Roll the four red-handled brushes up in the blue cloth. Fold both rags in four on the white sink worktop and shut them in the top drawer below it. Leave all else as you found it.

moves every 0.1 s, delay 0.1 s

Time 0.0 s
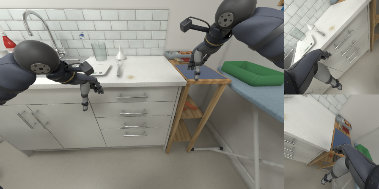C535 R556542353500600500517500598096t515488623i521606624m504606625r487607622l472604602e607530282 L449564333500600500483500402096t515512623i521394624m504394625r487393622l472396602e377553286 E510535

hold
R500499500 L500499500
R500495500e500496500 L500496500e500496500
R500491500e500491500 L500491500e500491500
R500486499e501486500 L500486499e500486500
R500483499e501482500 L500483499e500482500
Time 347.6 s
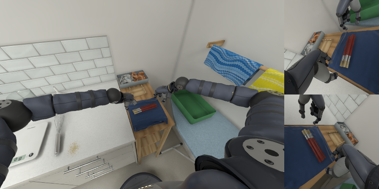C546 R531634368500600500425500566022t515521624i515573625m507543574r490540566l479539559e613569305 L479634353500600499465499406022t515479625i515427626m506456574r490460566l478461560e407560286 E480546

R496502516501513499500 L498503522500489500500e514503506
R496503515501512499500 L498503520500490500500e514502506
R497502514500511500500 L498502519501491500500e514502506
R497502513500510500500 L498503517501492500500
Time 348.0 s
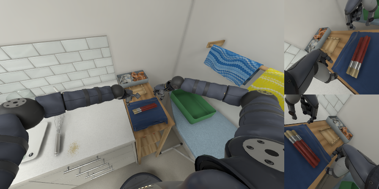C546 R529635375500600500439500579022t515521624i515573625m507543574r490540566l479539559e609572309 L478634363500600500480500402022t515479625i515427626m506456574r490460566l478461560e413562289 E480546

R497502513500510500500 L498502516500492500500
R496502511500509500500 L498502515500493500500
R498501507 L499501510
hold
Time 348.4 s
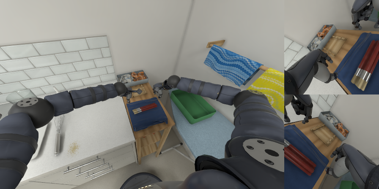C546 R528636380500600500450500587022t515521624i515573625m507543574r490540566l479539559e605575312 L477636369500600500490500400022t515479625i515427626m506456574r490460566l478461560e419564291 E480546

L500499499500499500500
hold
hold
R499500500500497500500 L500501500501503500500t500497500i500501500
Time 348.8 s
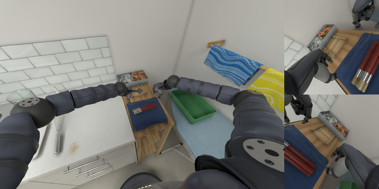C546 R528636380500600500450500587022t515521624i515573625m507543574r490540566l479539559e605575312 L477635370500600500491500400022t515479625i515427626m506456574r490460566l478461560e419564291 E480546

R499501500500493500500t500506499i500495499r500500499 L500501501501506500500t500498500i499502500
R498501501500491500500t500502500i500498500r500501500 L500501500500508500500
R498501501500490500500t501507499i501493499r500500499 L499501500500508500500i500501500
R498501500500489500500t500498501i500501501r500500501 L500501500500508500500
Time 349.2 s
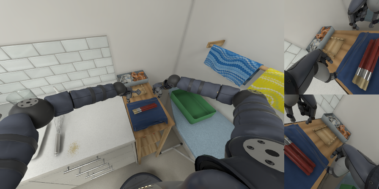C546 R527636380500600500440500580016t515525624i515569625m507543574r490540566l479539559e605575312 L477636370500600500481500402020t515477625i515429626m506456574r490460566l478461560e418564291 E480546

R498501500500489500500t500506499i500494499m500500499r500500499l500500499 L500501500500508500500
R497501501500488500500t499497501i499503501m500500501r500501500l500500501 L500501499500509500500
R497501501500487500500r500501500l500500501 L500502499500510500500
R497501501500486500500t500496501r500500501 L500502500500511500500
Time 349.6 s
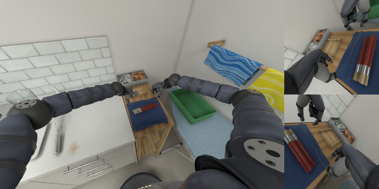C546 R526637381500600500426500568017t515524624i515570626m507543574r490541566l479539560e604574313 L477637369500600500468500405020t515477625i515429626m506456574r490460566l478461560e417565290 E480546

R497501501500486501500i500501500 L500501500500512500500e499498500
R497501501500485501500 L500501499500512500500
R498502501500484500500 L500501499500512500500
R497502500500484500500e492501506 L500503500500513500500
